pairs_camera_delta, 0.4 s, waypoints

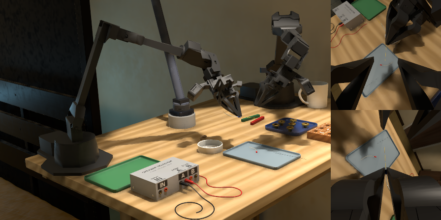R 222 12 1575, 41 84 -35, 1 -39 -92, 3. L 289 -22 1564, -56 82 12, 1 -14 99, 44. Camera 565, -6 -96 -27

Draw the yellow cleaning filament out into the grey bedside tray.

R: position x=+0 y=+0 z=+1 grip=-3 | L: position x=-4 y=+5 z=-1
